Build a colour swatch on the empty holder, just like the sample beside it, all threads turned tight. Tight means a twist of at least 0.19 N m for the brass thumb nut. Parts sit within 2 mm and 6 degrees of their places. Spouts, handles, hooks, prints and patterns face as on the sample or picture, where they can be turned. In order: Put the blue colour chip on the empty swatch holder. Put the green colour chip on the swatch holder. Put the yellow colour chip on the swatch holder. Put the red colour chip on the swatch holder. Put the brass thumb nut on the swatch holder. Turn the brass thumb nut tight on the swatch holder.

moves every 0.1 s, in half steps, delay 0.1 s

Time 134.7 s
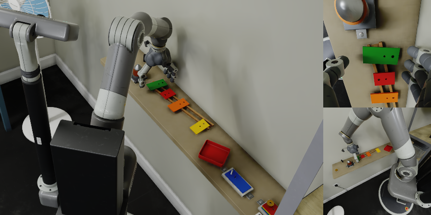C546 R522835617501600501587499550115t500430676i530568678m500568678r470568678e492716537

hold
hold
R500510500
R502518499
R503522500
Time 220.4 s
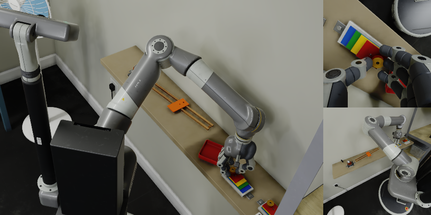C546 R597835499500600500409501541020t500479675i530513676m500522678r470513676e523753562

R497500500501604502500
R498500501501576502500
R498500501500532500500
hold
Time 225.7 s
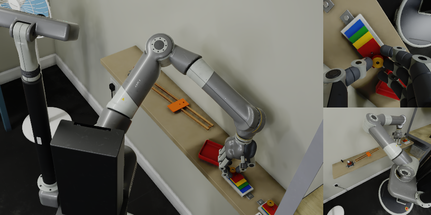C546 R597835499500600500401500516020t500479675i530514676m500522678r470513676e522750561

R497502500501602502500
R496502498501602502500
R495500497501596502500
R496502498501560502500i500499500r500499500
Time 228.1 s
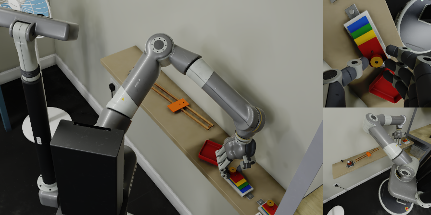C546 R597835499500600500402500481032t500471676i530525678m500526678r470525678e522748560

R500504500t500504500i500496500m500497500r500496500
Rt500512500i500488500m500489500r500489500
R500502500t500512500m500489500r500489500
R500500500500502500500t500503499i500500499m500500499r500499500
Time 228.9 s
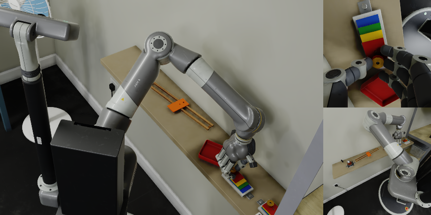C546 R597836499500600500406500467020t500480675i530513675m500522678r470513675e520744557

Rt500527487i500493498m500480493r500493498
Rm500479493
hold
R493498498500504500500
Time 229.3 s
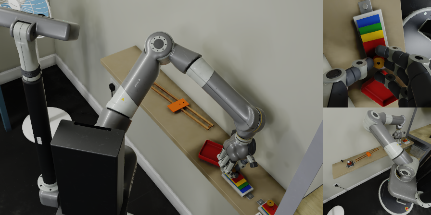C546 R598836499500600500406500467019t500481674i530505672m500523678r470505673e521744557

R493500498500518500500
R493500498500532500500
R493502498500538500500
R493502498500540500500
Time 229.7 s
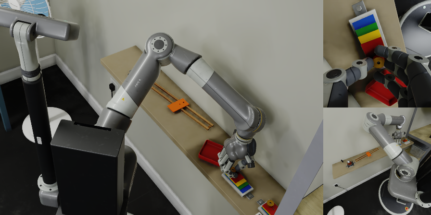C546 R598836499500600500402500481019t500481674i530504672m500524678r470504672e521747559

R493502495500542500500
R493502495500540500500m500478492
R492502494500526500500
R490502495
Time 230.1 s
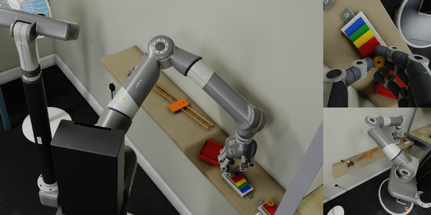C546 R598836500500600500400500505019t500481674i530504672m500523678r470504672e523752562

hold
hold
R499498498500500500500t500525488 B500500500
hold
Rm500477492
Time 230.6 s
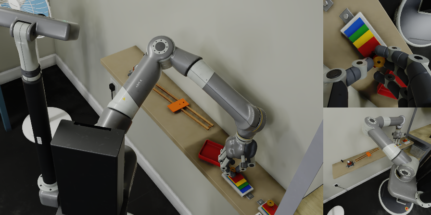C546 R598836500500600500400500507019t500482674i530504672m500524678r470504672e523753562

hold
R500500500500500500500
hold
hold
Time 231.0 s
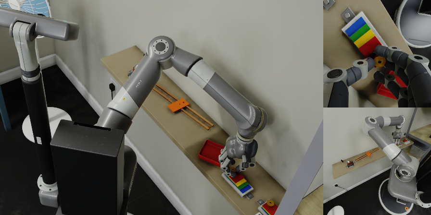C546 R599836500499600499400499505018t500483674i530504672m500524678r470504672e523752562

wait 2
R500500500500500500500t500522489m500475491
hold
Rt500523489i500499500m500473491r500499500
hold
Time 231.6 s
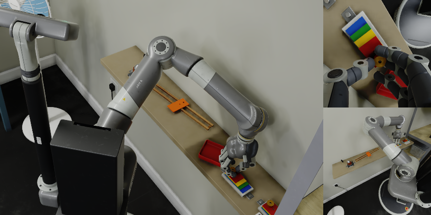C546 R599836500498600499400498504018t500483674i530504672m500525678r470504672e524752561

R496500498500504497500t500514494m500483495
R490502495500510497500t500502499i500501500m500497499r500501500
R486502493500514497500t500499500i500502500m500501500r500502500
Rt500499499i500504500m500503500r500504500
Rt500499499i500505500m500505500r500505500
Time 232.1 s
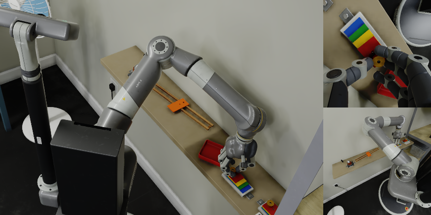C546 R598836500499600500400499508021t500480675i530504672m500524678r470504672e523753562

R495502494500500500500t500497499i500511502m500508500r500511502
Rt500493500i500517504m500509500r500517504
Rt500491500i500516504m500503500r500516504
R499502496t500491501i500512503m500498500r500512503
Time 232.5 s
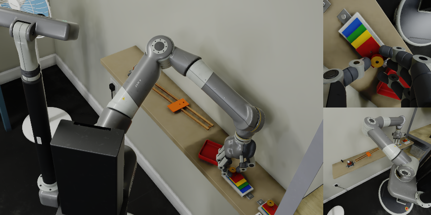C546 R597836500500600500400500510034t500475675i530515674m500532678r470515674e522753563

Rt500493501i500507502m500495500r500507502
Rt500494501
R500498500i500502501m500498500r500502501
R500486500
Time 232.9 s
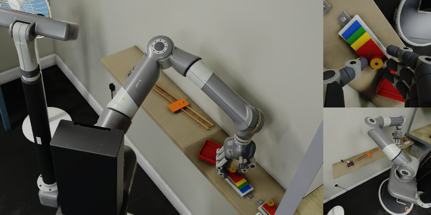C546 R597836499500600500401500510038t500468675i530527677m500529678r470527678e522753562

R501472502t500492500i500510500m500508500r500510500
R498460501t500491500i500513500m500512500r500513500
R494452500t500494500
R492446499t500497500
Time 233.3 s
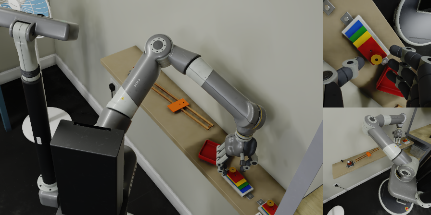C546 R597831499500600500401500510051t500460676i530535678m500535678r470535678e521750561

R487442498
R480444496
R475450495
R471454493
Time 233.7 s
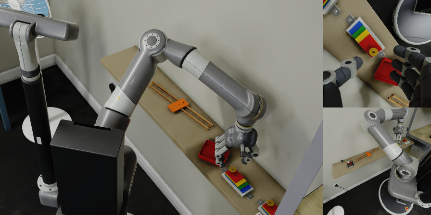C546 R594818499500600500401500510059t500458676i530540678m500540678r470540678e516743559

R471462496
R476474497
R486484496
hold
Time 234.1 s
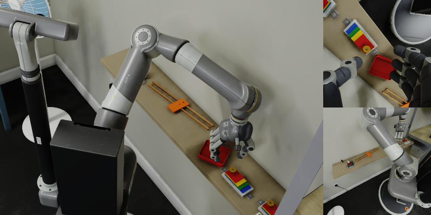C546 R588810498501600500401501510060t500458676i530540678m500540678r470540678e509738558

hold
hold
R498500501
hold
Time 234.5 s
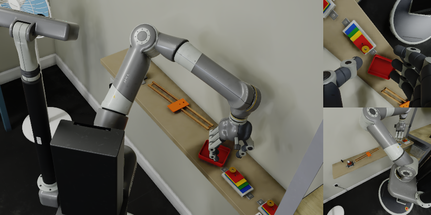C546 R587809497500600500401500510060t500458676i530540678m500540678r470540678e509737558

hold
hold
hold
hold
